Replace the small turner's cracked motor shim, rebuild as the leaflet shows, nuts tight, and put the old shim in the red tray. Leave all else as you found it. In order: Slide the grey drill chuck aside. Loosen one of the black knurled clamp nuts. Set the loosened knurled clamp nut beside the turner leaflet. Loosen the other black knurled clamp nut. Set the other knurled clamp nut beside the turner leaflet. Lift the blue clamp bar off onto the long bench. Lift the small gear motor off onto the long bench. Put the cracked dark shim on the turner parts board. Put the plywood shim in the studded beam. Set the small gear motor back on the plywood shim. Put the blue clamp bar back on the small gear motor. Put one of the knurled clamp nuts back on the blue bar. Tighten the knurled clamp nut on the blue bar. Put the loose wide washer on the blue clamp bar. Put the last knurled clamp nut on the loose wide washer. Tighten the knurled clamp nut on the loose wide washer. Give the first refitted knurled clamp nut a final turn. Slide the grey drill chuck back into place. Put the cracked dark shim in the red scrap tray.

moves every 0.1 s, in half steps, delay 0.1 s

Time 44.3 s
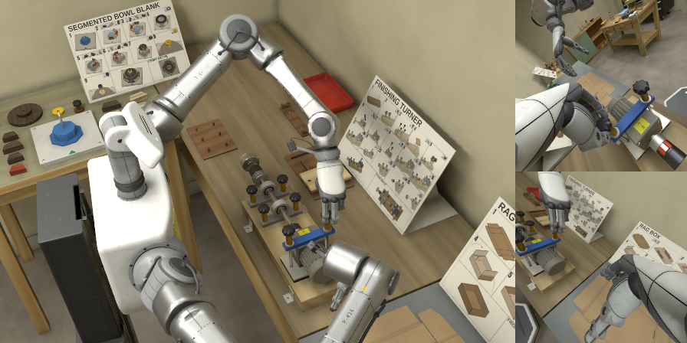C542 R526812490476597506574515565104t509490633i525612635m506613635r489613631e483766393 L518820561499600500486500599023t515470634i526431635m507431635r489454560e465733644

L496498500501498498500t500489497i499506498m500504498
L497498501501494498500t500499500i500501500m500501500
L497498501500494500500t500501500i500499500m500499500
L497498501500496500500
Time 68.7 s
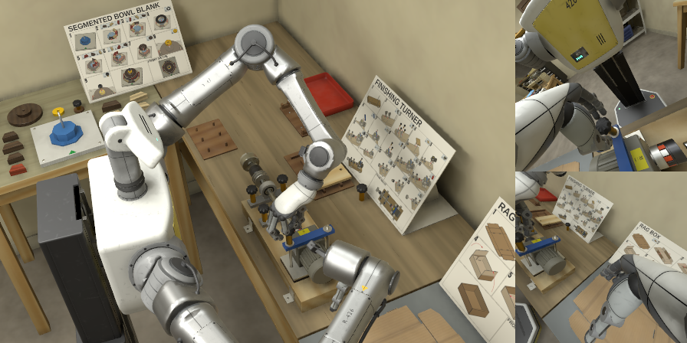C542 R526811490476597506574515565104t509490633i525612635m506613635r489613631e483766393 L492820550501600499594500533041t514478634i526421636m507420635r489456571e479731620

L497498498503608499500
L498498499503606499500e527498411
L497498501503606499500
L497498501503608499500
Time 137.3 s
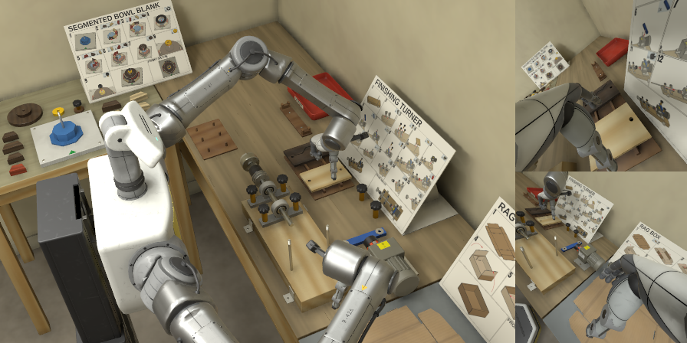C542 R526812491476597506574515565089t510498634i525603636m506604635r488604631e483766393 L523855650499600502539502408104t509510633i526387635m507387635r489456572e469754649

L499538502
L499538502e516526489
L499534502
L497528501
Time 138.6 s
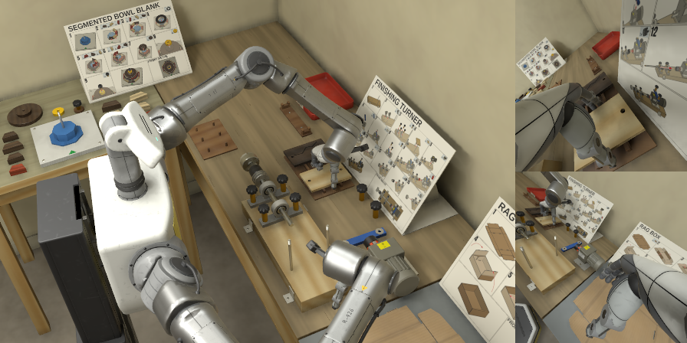C542 R526812491476597506574515565089t510498634i525603636m506604635r488604631e484766393 L524866650499600502539502408092t510502634i526395636m506393636r489456572e472760648

Lt501496500i500503500
Lt500501500i500503500m500504500
Lt500493501i500501500m500503500r500500499
Lt501478501i499507501m500509500r500500497
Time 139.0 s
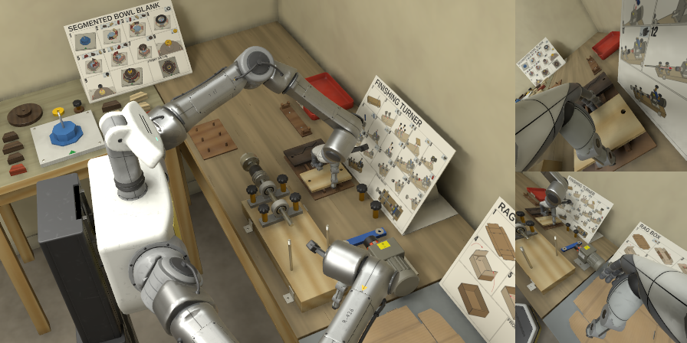C542 R526812491476597506574515565089t510498634i525603636m506604635r488604631e484766393 L524866650499600502539502408087t510500634i526397636m506398636r489456571e472760648

Lt502464498i499514501m500514499
Lt502463497i499517501m500517498r500500497
Lt502464497i499518501m500519498r500500497
Lt501465497r500500497
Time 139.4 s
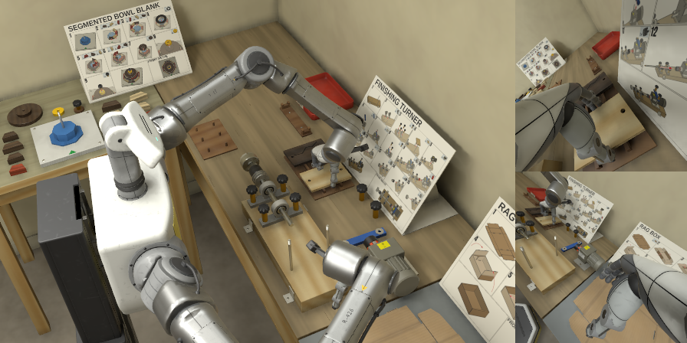C542 R526812491476597506574515565089t510498634i525603636m506604635r488604631e484766393 L524866650499600501539502408084t511497634i526397636m507397635r489456567e472760648

Lt501465497r500500497
Lt501465497r500499497
Lt501465497r500499497
L497496501t501465497r500499497
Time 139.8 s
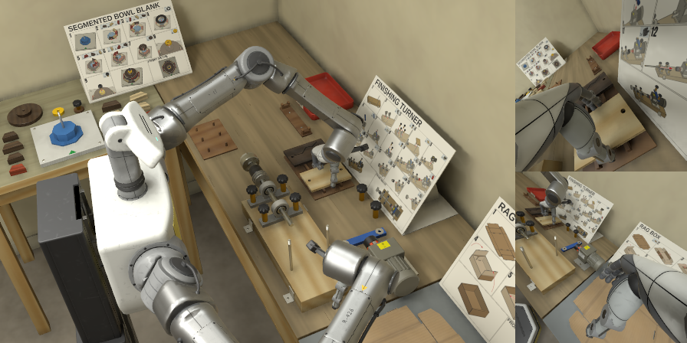C542 R526812491476597506574515565089t510498634i525603636m506604635r488604631e484766393 L524866650499600501539502408084t511497634i526398636m507397635r489455563e472760648

L497482501t501465497
L497462501t501465497r500499498
L498440499t501465497
L497424501t501465497r500499499
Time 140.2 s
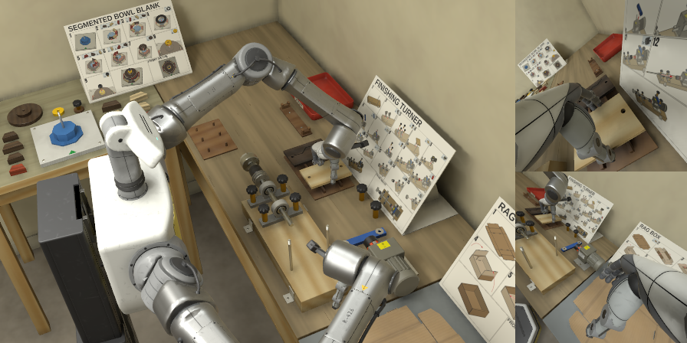C542 R526812491476597506574515565089t510498634i525603636m506604635r488604631e483766393 L524859650499600502539502408084t511497634i526398636m507397635r489454561e471756649

L499412502t501465497
L499408502t501465497
L498406499t501465497
L498408496t501465497
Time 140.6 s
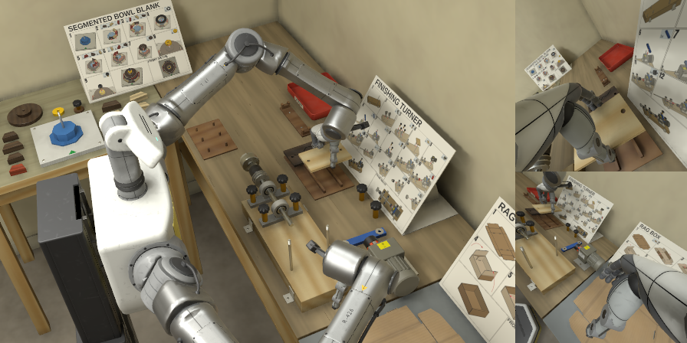C542 R526812491476597506574515565089t510498634i525603636m506604635r488604631e483766393 L524840650500600502539501408084t511497634i526398636m507397635r489454560e465745650

L495412485t501465497e487452490
L491420469t501465497
L488438443t501465497
L484460422t501465497
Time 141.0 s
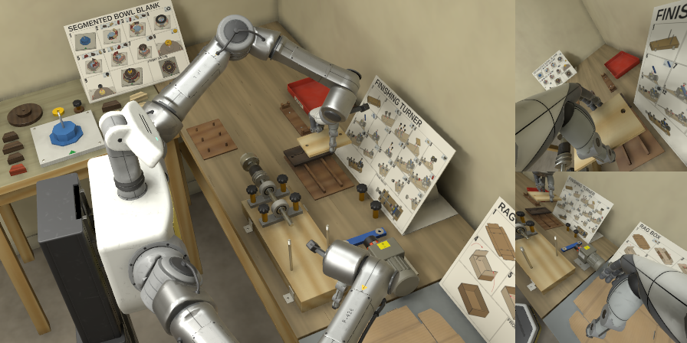C542 R526812491476597506574515565089t510498634i525603636m506604635r488604631e484766393 L522824643500600501539501408084t511497634i526398636m507397635r489454560e462735648

L483480412t501465497
L483490410t501465497
L483494410t501465497
L481492409t501465497
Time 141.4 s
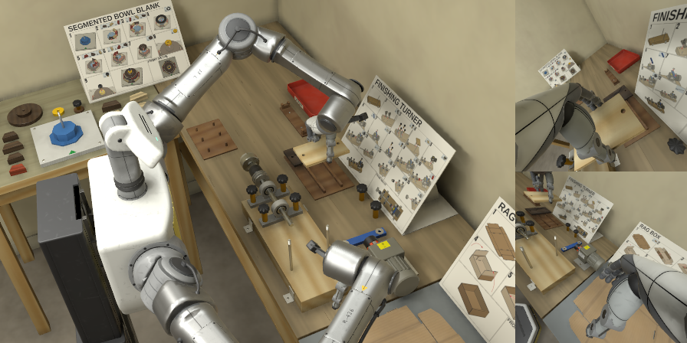C542 R526812491476597506574515565089t510498634i525603636m506604635r488604631e484766393 L519821624500600502539502408084t511497634i526398636m507397635r489454560e466732642

L481492409t501465497e533490454
L481492409t501465497
L483492410t501465497
L483492410t501465497
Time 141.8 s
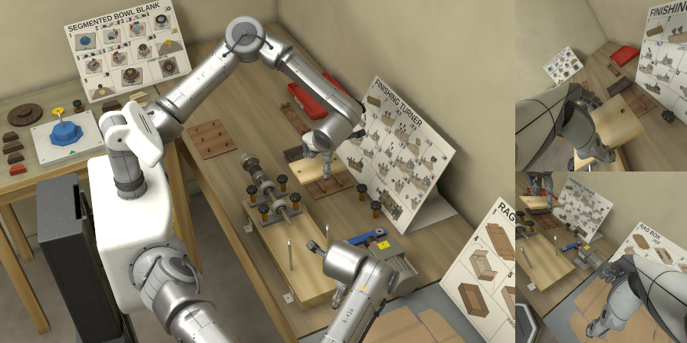C542 R526812491476597506574515565089t510498634i525603636m506604635r488604631e484766393 L515819605500600502539502408084t511497634i526398636m507397635r489454560e472730632

L482492411t501465497
L482494411t501465497
L482494411t501465497
L483492410t501465497e528498435
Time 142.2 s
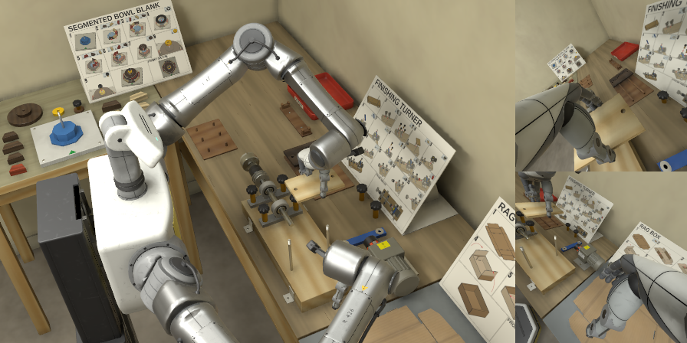C542 R526812491476597506574515565089t510498634i525603636m506604635r488604631e484766393 L512818584499600502539502408084t511497634i526398636m507397635r489454560e479730621

L482490411t501465497
L482490411t501465497
L482492411t501465497
L482496414t501465497
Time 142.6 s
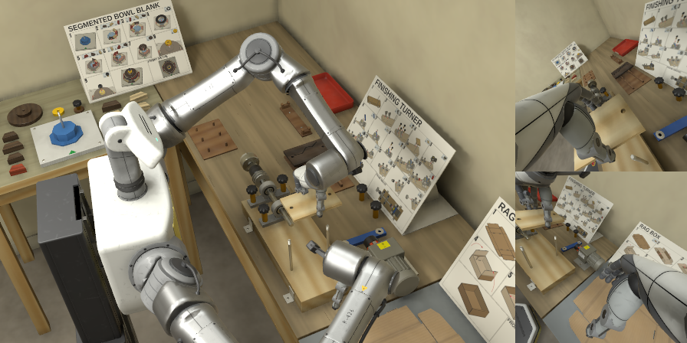C542 R526812491476597506574515565089t510498634i525603636m506604635r488604631e484766393 L508817567499600502539502408084t511497634i526398636m507397635r489454560e483729607

L485514430t501465497
L488534450t501465497
L491544476t501465497
L496540495t501465497i499518501
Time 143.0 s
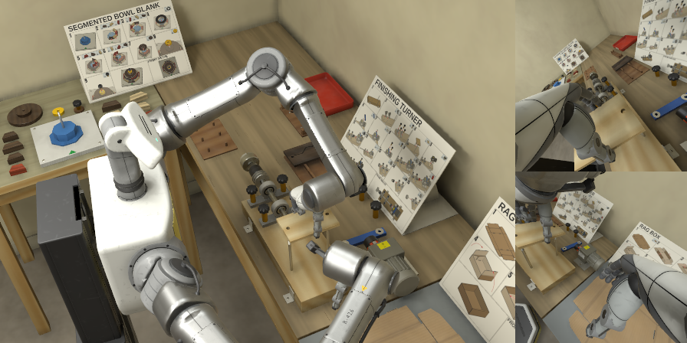C542 R526812491476597506574515565089t510498634i525603636m506604635r488604631e484767393 L506824555499600502539502408084t511497634i526398636m507397635r489454560e487734598

L498524503t501465497
Lt501465497
Lt501465497
Lt501465497
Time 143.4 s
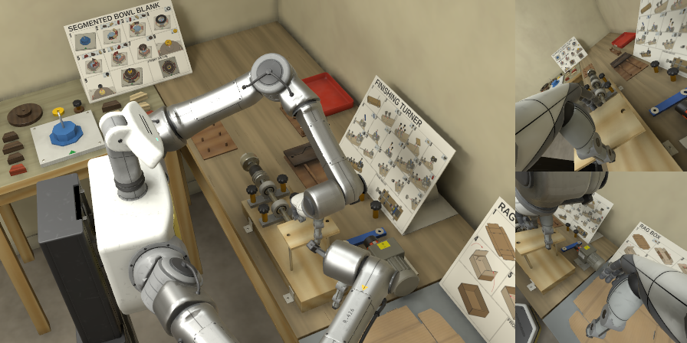C542 R526812491476597506574515565089t510498634i525603636m506604635r488604631e484766393 L506826555499600502539502408084t511497634i526398636m507397635r489454560e488736598

L497500501t501465497
L497504501t501465497
L497506501t501465497e501502494
L497508501498498499500t501465497
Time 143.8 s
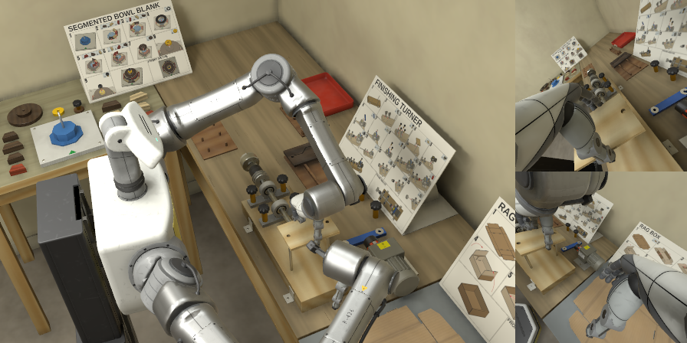C542 R526812491476597506574515565089t510498634i525603636m506604635r488604631e484767393 L506827555499600502539502408084t511497634i526398636m507397635r489454560e489736597

L497508501t501465497
L499508502t501465497
L499508502t501465497
L497508501t501465497
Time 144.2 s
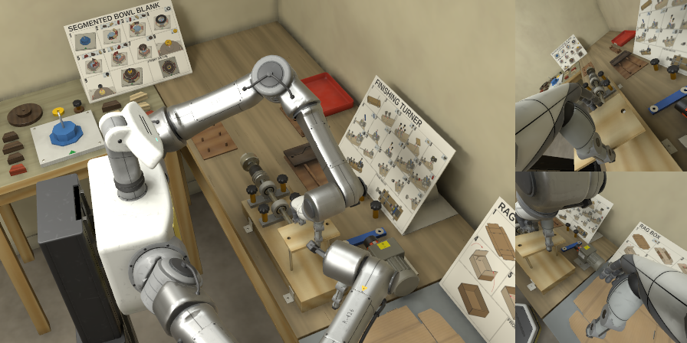C542 R526812491476597506574515565089t510498634i525603636m506604635r488604631e484767393 L507829555500600501540501408084t511497634i526398636m507397635r489454560e489737597

L496508502t501465497
L496504502t501465497
Lt501465497
L497498501t501465497
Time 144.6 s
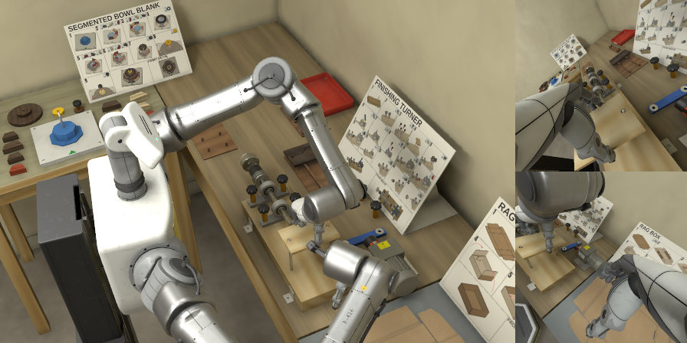C542 R526812491476597506574515565089t510498634i525603636m506604635r488604631e484767393 L507830555500600501540501408084t511497634i526398636m507397635r489454560e489738597

Lt501465497
Lt501465497m499519499
Lt501465497
L496498502t501465497
Lt501465497
L496498502t501465497
Lt501465497
Lt501465497
Lt501465497
L496506502t501465497
L496522502t501465497
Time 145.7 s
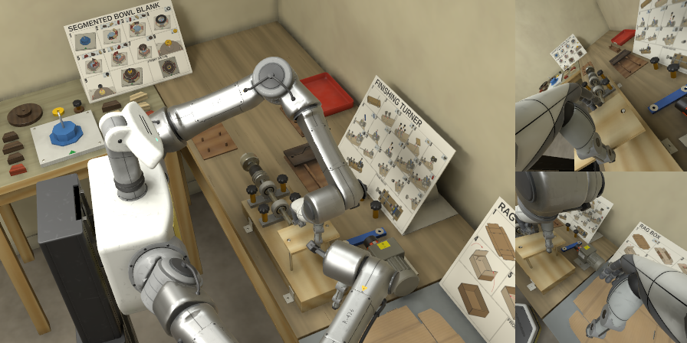C542 R526812491476597506574515565089t510498634i525603636m506604635r488604631e484767393 L506831555500600501540501408084t511498634i526398636m507397635r489454560e489738597

L499534502t501465497
L499540502t501465497
L497540501t501465497
L494540501t501465497
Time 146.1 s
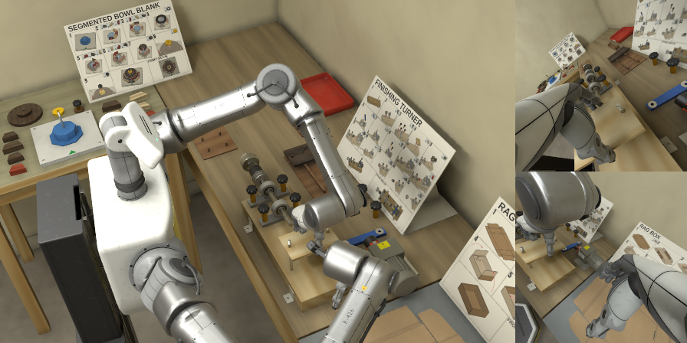C542 R526812491476597506574515565089t510498634i525603636m506604635r488604631e484767393 L506840555499600501540501408084t511498634i526398636m507397636r489454560e491744596

L496540502t501465497
L497540501t501465497
L497540501t501465497
L497540501t501465497
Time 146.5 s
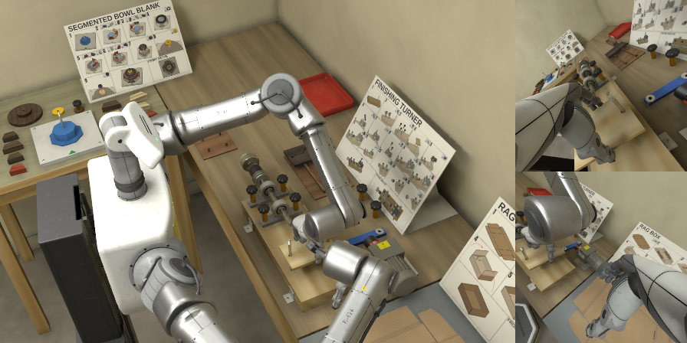C542 R526812491476597506574515565089t510498634i525603636m506604635r488604631e484767393 L506848555499600501540501408084t511498634i526398636m507397636r489454560e493750595

L497538501t501465497
L496532502t501465497
L496526502t501465497
L497522501t501465497
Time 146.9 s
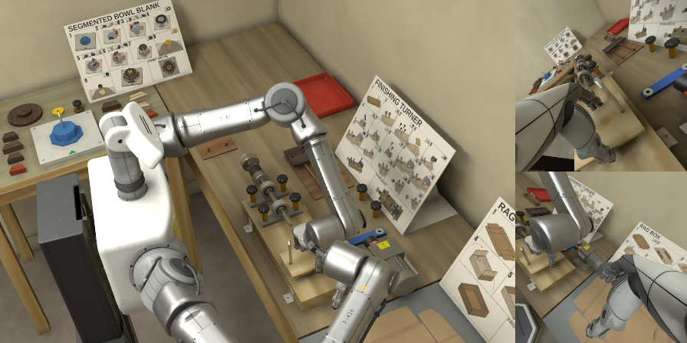C542 R526812491476597506574515565089t510498634i525603636m506604635r488604631e484767393 L506855555500600501540501408084t511498634i526398636m507397636r489454560e495755594

L497516501t501466497
Lt501466497
Lt501465497
Lt501465497
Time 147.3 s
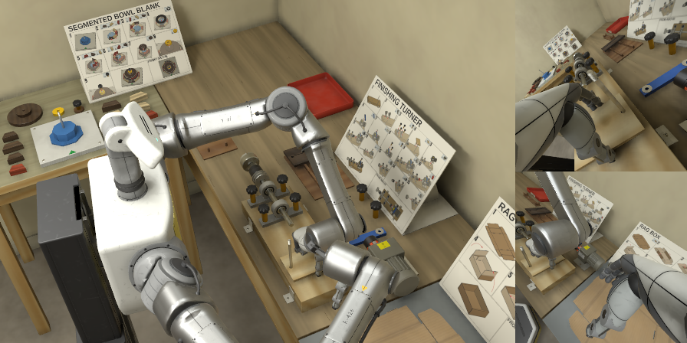C542 R526812491476597506574515565089t510498634i525603636m506604635r488604631e484767393 L506857555500600501540501408084t511498634i526398636m507397636r489454560e495757593

Lt501465497
Lt500482500i499509501m499510500
L499498502501502498500t500501500i500501500m500501500
Li500499500m500499500
L497498501500500500500
Lt500499500i500499500m500499500
Lt500500501i500499500m500499500
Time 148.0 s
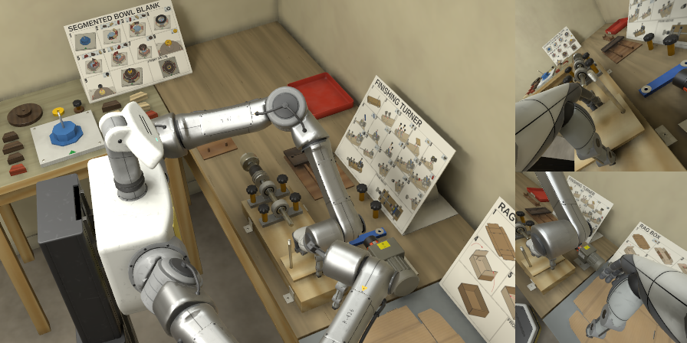C542 R526812491476597506574515565089t510498634i525603636m506604635r488604631e484767393 L506857555500600501540501408088t510500634i526396636m507396636r489454560e495757593

L496486502t499504500i500495500m500495500r500500501
L496464502t499508499i500493499m500493500r500502505e496474500
L499434502i500495500m500495500r500501506e490452505
L499408502i500499500r500501506e485440509
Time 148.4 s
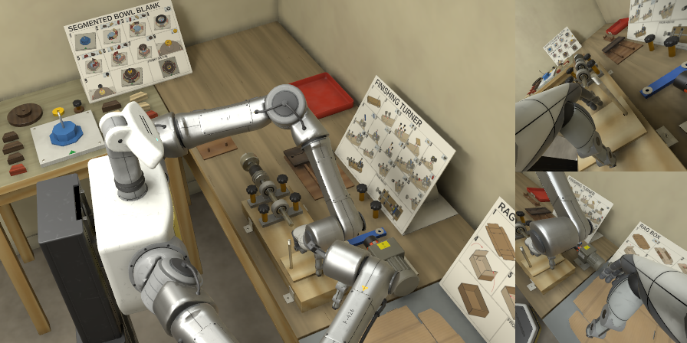C542 R526812491476597506574515565089t510498634i525603636m506604635r488604631e484766393 L506850555500600501540501408102t509507633i526389635m507389636r489455565e494751594

L497394501t500501500r500501506e480432514
L497392501
L496406502r500501503
L496428502
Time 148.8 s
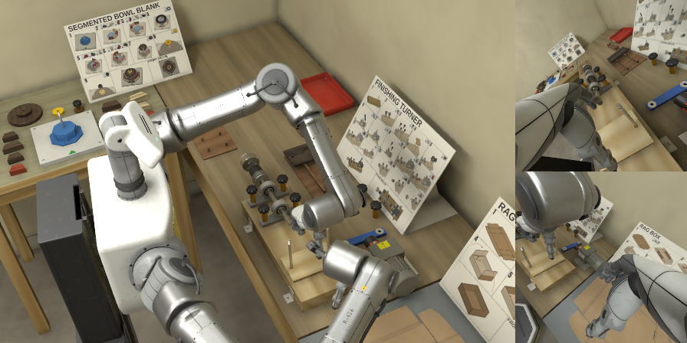C542 R526812491476597506574515565089t510498634i525603636m506604635r488604631e484766393 L506831555500600501540501408103t509508633i526390635m507389636r489456570e489737597

L497456501
L497482501
L499496502
hold
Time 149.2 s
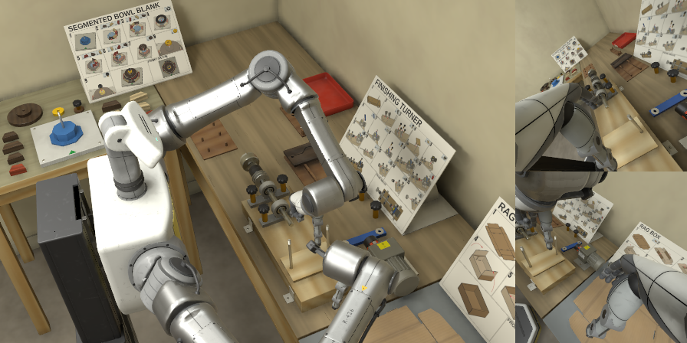C542 R526812491476597506574515565089t510498634i525603636m506604635r488604631e484766393 L506824555500600501540501408103t509508633i526390635m507389636r489457571e488734598

hold
R503498514500502500500 L505498503498508499500
R512498526503504499500 L517498503498516496500m500501500
R522498537504504500500 L530498504496524495500
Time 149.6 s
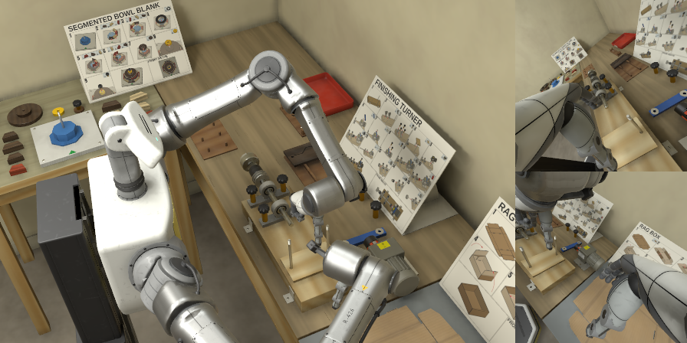C542 R528812493476597507575514564089t510498634i525603636m506604635r488604631e486768394 L508824556501600500535500406103t509508633i526390635m507389636r489457571e487733598

R528498543504504500500t500499500i500501500r500501500 L539498505497530493500t500499500i499501500
R531498552506506499500 L544496506495534492500
R534498556506508499500m500501500 L544496506495536492500t500499500i500501500m500501500
R536498560506508499500 L544496506495538492500
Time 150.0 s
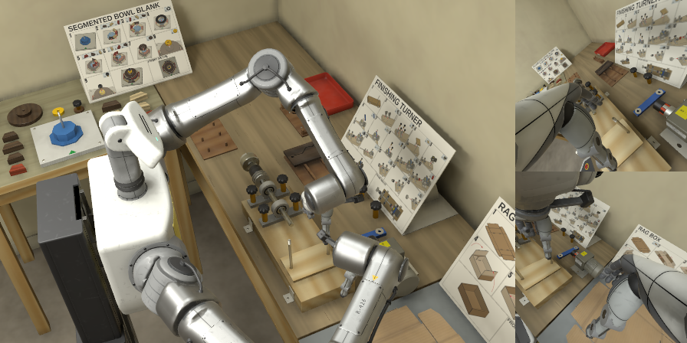C542 R534812502476596511577512562091t510498634i525604636m506604635r488605631e496773402 L517823556504600497515497401101t509507633i525391635m507390636r489457571e487732599

R537498562507508497500 L545498507494538491500t500499500
R539498563507508497500 L545498507494538491500m500501500
R539498563507508497500i500501500 L545498507494536491500t500499500i500501500
R537498562507508497500 L546496505494536491500
